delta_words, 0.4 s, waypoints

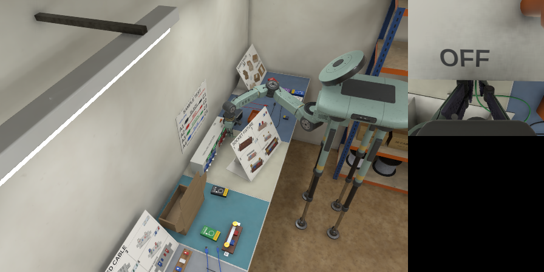R 76 1462 1488, 3 100 -1, 39 0 92, 10. Base. Camera 1517, -6 70 71, 100 8 0

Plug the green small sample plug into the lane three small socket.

R left 13 down 1 away 5 cw 1 close 10 B500500500
